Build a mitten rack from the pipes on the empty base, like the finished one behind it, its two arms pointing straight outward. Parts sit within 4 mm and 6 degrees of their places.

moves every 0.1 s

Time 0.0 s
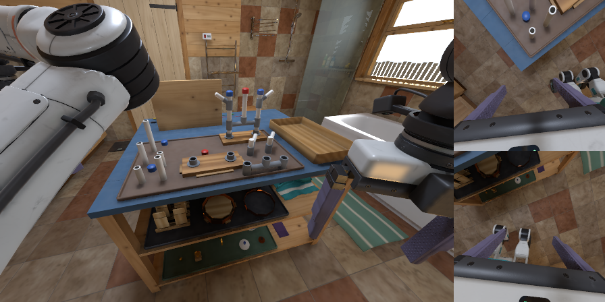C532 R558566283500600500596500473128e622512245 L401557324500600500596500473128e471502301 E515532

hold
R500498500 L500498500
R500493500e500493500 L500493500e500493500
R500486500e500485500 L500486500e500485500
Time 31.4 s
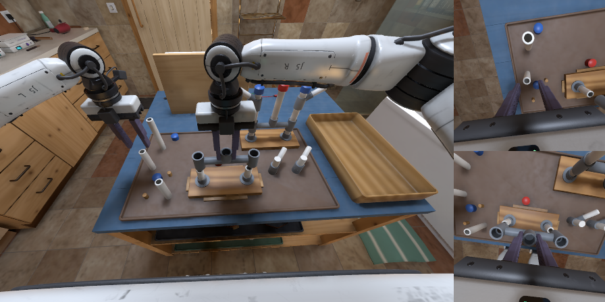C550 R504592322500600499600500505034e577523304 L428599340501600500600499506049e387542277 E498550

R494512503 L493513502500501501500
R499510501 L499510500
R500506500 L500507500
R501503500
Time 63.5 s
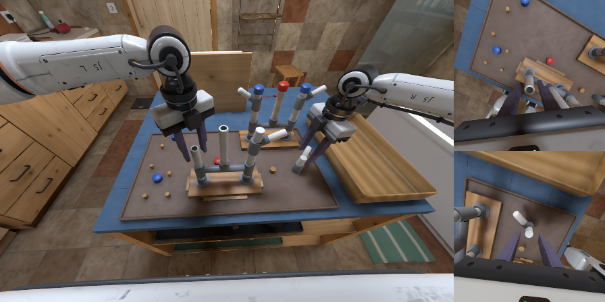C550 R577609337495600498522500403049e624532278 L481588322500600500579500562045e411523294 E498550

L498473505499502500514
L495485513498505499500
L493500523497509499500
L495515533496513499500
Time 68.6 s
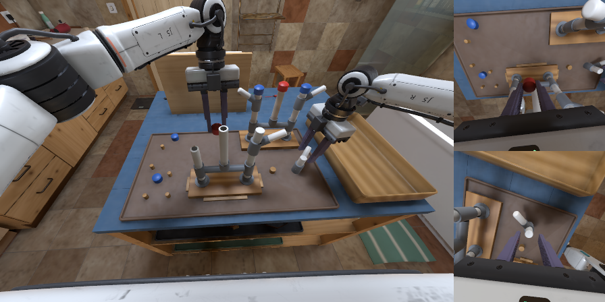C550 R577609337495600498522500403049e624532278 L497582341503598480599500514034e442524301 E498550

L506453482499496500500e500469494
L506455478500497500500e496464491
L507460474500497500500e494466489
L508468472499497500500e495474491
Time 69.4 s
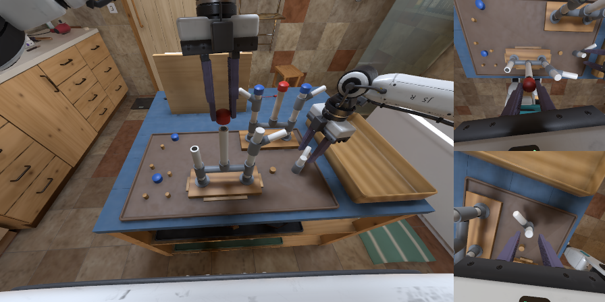C550 R577609337495600498522500403049e624532278 L502557322504598480598500522034e437507296 E498550

L500509500
L500505501
hold
hold
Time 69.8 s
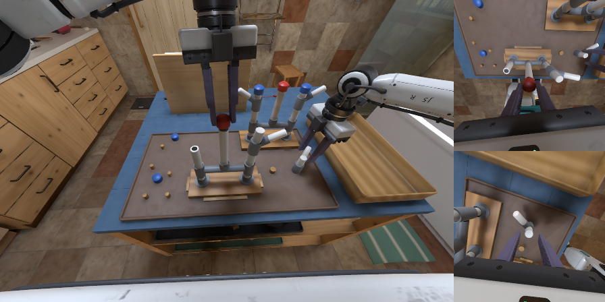C550 R577609337495600498522500403049e624532278 L502559322504598480598500522034e437508297 E498550

hold
R500510500 L501503500500499499500
R500520500 L501507500
R500522500 L500508501
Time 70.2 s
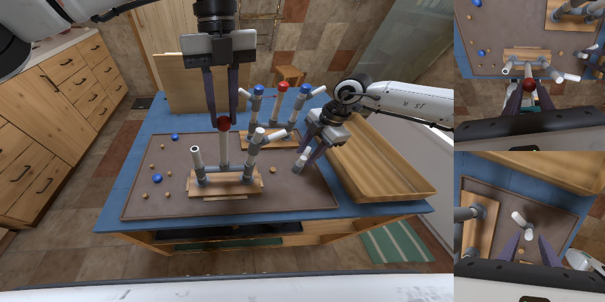C550 R577614337495600498522499403049e624534278 L503561322505598480597499523034e436509297 E498550

R500519500500500500460 L500507501
R500511500501500500460 L500506500
R500503500501500500460 L500506500
R500500500500500500460 L500507500
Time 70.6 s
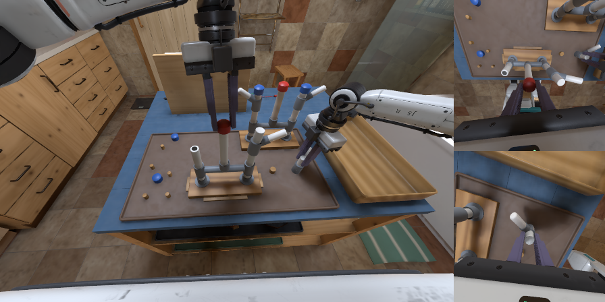C550 R576619337495600499522500403024e624536278 L503564323505598480597499523034e436510298 E498550

R500500500500500500475 L500508500
L500507500
L500506500
L500504500
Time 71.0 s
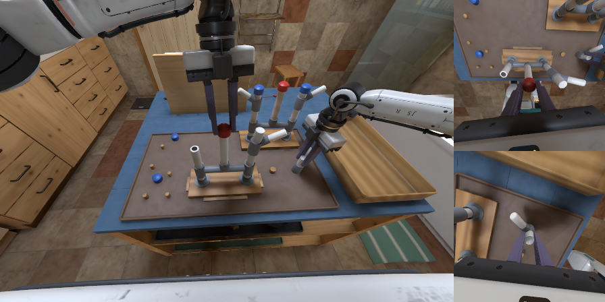C550 R576619337495600499522500403024e624536278 L503567322505598480597499523034e435512298 E498550

hold
hold
L500501500500500500516
hold
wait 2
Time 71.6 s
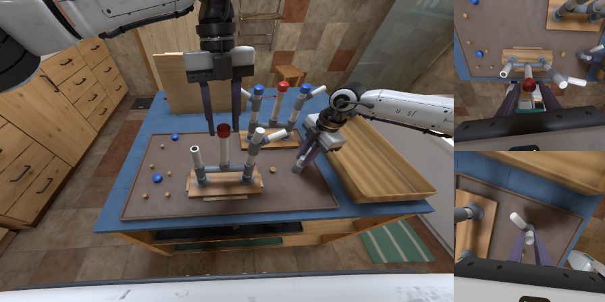C550 R576619337495600499522500403024e624536278 L503567322505598480597499523050e435512298 E498550

hold
hold
R500496500 L500493500
R500489500 L500481500
R500482500 L495479504501500500509
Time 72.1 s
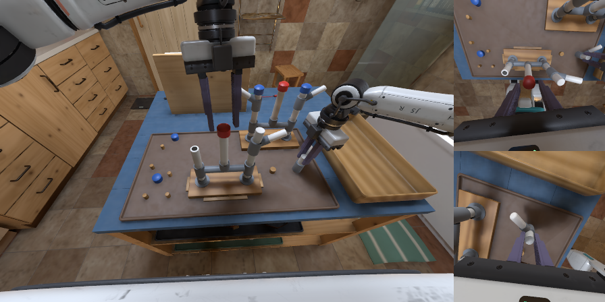C550 R576616337495600499522500403024e624535278 L502562323505598480597499523050e436510298 E498550

R500478500 L487488512502501500500
R495477501499497500500e497489503 L477500523504501501500
R485478502499492500500e493488507 L469511531506502501500
R478478503500487500500 L465518535506502501500
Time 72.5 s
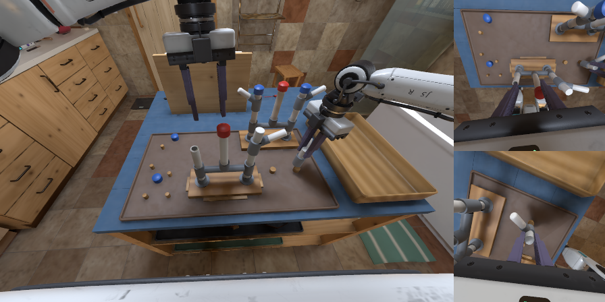C550 R572605337495600498531500405024e623530279 L491563334504599487598499520059e431510297 E498550

R475476503500483500500 L463520536507502501500e483507499
R475476503500482500500 L464521535507503501500
R475477502500481500500 L465523534507503502500
R474477502500481500500 L466525534507502502500
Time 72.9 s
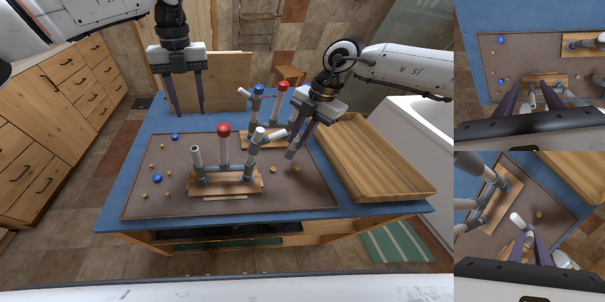C550 R561595338496600497556500417024e616526285 L475573349502600496599499516059e425514297 E498550

R473477503500481500500 L466526534507502501500
R473477502500481500500 L466527533507503501500
R473477502500481500500 L468528533508503501500
R473478502500481501500 L469529532508502501500
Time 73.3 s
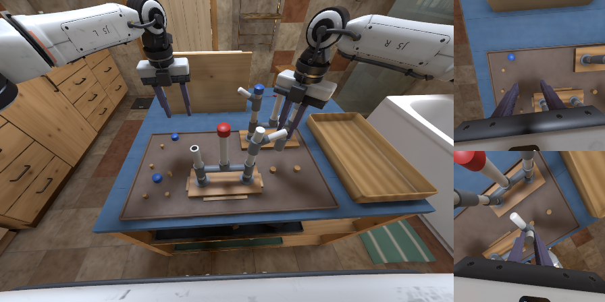C550 R550586339497600496576500435024e608522291 L462584362501600505599498512059e419521297 E498550

R472479501500482501500 L469531531507502502500
R472479501500482500500 L470534530507502502500
R472479501500481500500 L472535529508502501500
R472479500500481500500e475488509 L474538527508502501500
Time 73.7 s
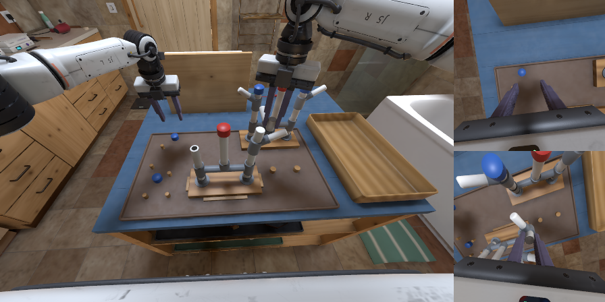C550 R538576340498600495591500459024e597518296 L449598376499599516600499509059e417529297 E498550

R472480499500481500500e474487508 L477541524507503501500
R471481499500481500500 L483542519506503501500
R471482499500481500500 L490540512505501501500
R470482498501481501500 L496532506504501500500
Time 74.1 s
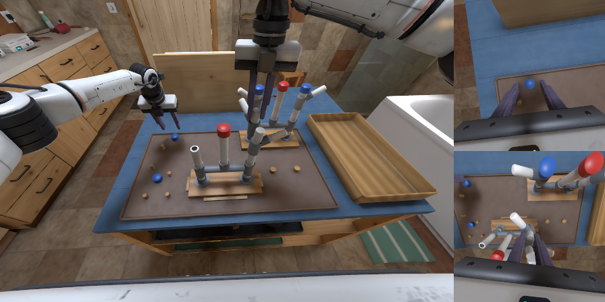C550 R523567339500600494600500492024e585514299 L441619384499597525600500505059e418540298 E498550

R470482497501481501500 L499521502
R470482496500481500500 L499512501
R470483495500482500500 L500506500
R469485494500482500500 L501503500
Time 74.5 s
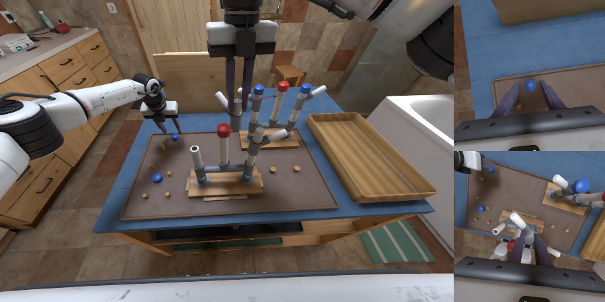C550 R511560338501600494598500517024e572510301 L440624385499597526600500505059e418543297 E498550

R469486492500481500500
R469488490501481500500
R469489489501481501500
R469492487500481501500
